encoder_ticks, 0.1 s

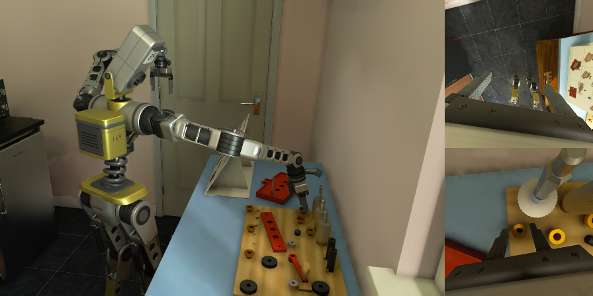R joints 110 95 -132 68 -94 55 34, 307 -718 906, 16 -26 -95, -84 -55 0, 46. L joints 129 28 -113 72 -57 98 -141, 498 179 1226, 0 0 -100, 0 -100 0, 110. Torso joints 466. Base. Camera -972 -1106 1626, 80 49 -35, 53 -85 3
3305,3131,550,2820,978,2669,2433,46,3511,2366,766,2862,1394,3166,446,110,466,0,0,2048

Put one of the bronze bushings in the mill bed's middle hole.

3294,3124,535,2813,995,2643,2438,46,3511,2366,766,2862,1394,3166,446,110,466,0,0,2048
